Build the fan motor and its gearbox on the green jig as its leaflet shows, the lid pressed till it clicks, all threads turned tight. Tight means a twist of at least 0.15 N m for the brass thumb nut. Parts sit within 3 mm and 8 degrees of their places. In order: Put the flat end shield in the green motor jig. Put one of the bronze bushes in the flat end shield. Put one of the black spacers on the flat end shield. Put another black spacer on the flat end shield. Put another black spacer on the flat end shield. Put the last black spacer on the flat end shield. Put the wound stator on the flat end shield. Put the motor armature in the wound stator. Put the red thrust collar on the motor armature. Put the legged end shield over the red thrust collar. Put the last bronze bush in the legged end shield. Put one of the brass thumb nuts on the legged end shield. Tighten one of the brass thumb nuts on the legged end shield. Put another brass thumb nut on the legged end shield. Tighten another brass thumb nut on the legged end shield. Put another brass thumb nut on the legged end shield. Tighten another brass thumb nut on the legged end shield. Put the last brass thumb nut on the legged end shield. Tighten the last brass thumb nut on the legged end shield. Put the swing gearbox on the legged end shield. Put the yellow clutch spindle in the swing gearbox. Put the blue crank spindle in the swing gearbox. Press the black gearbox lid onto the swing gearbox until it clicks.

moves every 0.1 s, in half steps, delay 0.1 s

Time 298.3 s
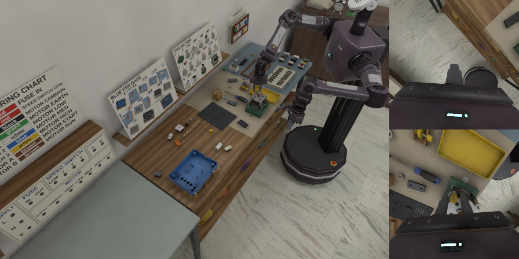C549 R582828613499600500600501506029e629727666 L608805506481598491496508600000e690730487

R501498502500392500500
R501498502500392500500
R504498502500392500500
R504498502500414500500
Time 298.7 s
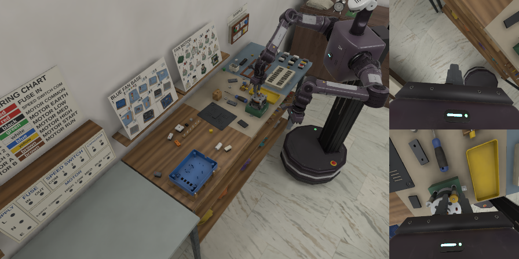C549 R582829613500600500564500577029e630723663 L608805506481598491496508600000e690730487

R502498503498456501500
hold
R501498504500500500500
R501498502
